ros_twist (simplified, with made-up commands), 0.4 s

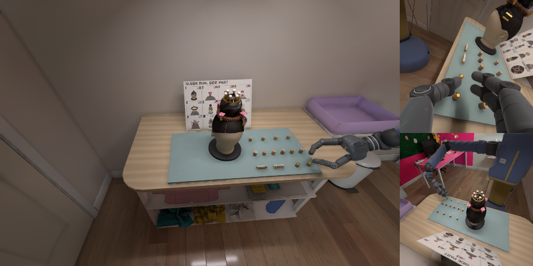R 712 -419 91, -4 84 -55, 86 31 41, 19, tips 0 -22 176, 15 20 178, -15 20 178. Base. Camera 137 8 657, 74 15 -66, 20 -98 -1

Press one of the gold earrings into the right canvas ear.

twist: {linear: {x: -0.001, y: -0.011, z: -0.061}, angular: {x: 0.04, y: 0.06, z: -0.05}}
gripper: {position: 0.020}
thumb: {thumb_x: 0.000, thumb_y: 0.000, thumb_z: 0.000}
index: {index_x: 0.000, index_y: 0.000, index_z: 0.000}
middle: {middle_x: 0.000, middle_y: 0.000, middle_z: 0.000}
cmd_vel: {linear: {x: 0.000, y: 0.000}, angular: {z: 0.000}}
